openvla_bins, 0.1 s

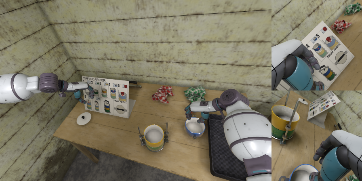R 352 169 776, 10 69 72, -82 -36 45, 34, tips 21 31 153, 30 85 155, 6 85 155. L -318 54 855, 15 70 70, -61 62 -49, 34, tips 21 -31 153, 30 -85 155, 6 -85 154. Base. Camera 858, -15 -70 -70

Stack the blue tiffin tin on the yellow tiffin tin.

128 125 133 126 127 126 73 128 128 128 128 128 128 128 128 128 128 128 128 128 128 128 74 128 128 128 128 128 128 128 128 128 128 128 128
